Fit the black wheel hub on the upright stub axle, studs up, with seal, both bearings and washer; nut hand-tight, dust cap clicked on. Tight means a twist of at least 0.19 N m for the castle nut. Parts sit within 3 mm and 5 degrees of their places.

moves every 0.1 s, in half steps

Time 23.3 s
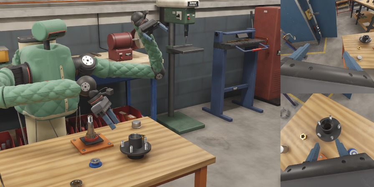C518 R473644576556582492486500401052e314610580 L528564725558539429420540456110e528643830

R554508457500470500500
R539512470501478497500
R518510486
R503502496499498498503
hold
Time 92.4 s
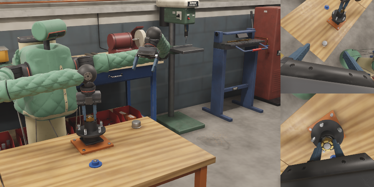C518 R439645601500600500599500510035e315606580 L502604671471581449415501552110e534605815

R498496501500610500500e505490502
R498496501500612500500
R498496501500612500500
R498496501500612500500
R498496501500610500500e513490502
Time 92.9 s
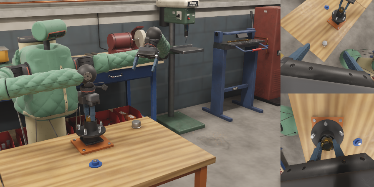C518 R439645601500600500562500422035e314603580 L502604671471581449415501552110e534605815

R498496501500612500500
R498496501500612500500
R498496501500610500500
R498496501500612500500e511486503
R498496501500612500500
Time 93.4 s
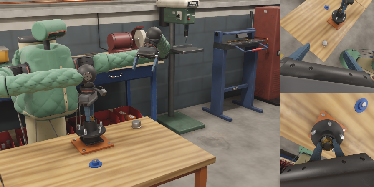C518 R439645601500600500468500405035e314599581 L502604671471581449415501552110e534605815

R498496501500612500500
R498496501500612500500
R498496501500610500500e511486503
R498496501500614500500
R498496501500610500500
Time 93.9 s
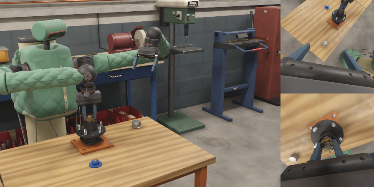C518 R439645601500600500403500478035e313595582 L502604671471581449415501552110e534605815

R498496501500610500500
R498496501500610500500e511486503
R498496501500612500500
R497496499500604500515
R497496499502566499500
